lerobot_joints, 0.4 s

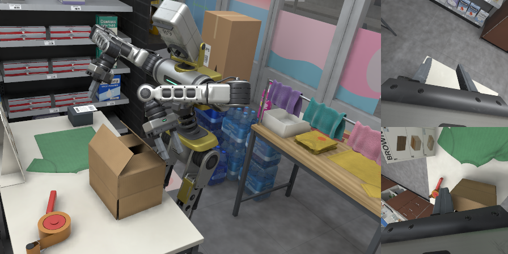R joints 124 57 -102 132 -94 77 -23, 408 -173 354, 52 9 -85, -84 -14 -53, 0. L joints 131 48 -125 107 -89 113 -38, 404 361 355, -7 64 -77, 99 11 0, 56. Torso joints 450. Base. Camera 1065 1063 956, -64 -62 -46, -73 67 12
{"right_j1.pos": 124.0, "right_j2.pos": 57.2, "right_j3.pos": -101.8, "right_j4.pos": 132.4, "right_j5.pos": -94.3, "right_j6.pos": 77.1, "right_j7.pos": -22.8, "right_grip.pos": 0, "left_j1.pos": 131.2, "left_j2.pos": 48.0, "left_j3.pos": -125.0, "left_j4.pos": 107.4, "left_j5.pos": -89.0, "left_j6.pos": 113.2, "left_j7.pos": -37.8, "left_grip.pos": 51, "t1.pos": 450.0, "forward.pos": 0.0, "left.pos": 0.0, "turn_left.pos": 0.0}

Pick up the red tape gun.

{"right_j1.pos": 124.1, "right_j2.pos": 57.0, "right_j3.pos": -101.7, "right_j4.pos": 132.4, "right_j5.pos": -94.3, "right_j6.pos": 77.2, "right_j7.pos": -22.7, "right_grip.pos": 0, "left_j1.pos": 131.3, "left_j2.pos": 48.3, "left_j3.pos": -125.0, "left_j4.pos": 107.7, "left_j5.pos": -89.1, "left_j6.pos": 113.2, "left_j7.pos": -37.9, "left_grip.pos": 51, "t1.pos": 450.0, "forward.pos": 7.4, "left.pos": -0.1, "turn_left.pos": -7.6}
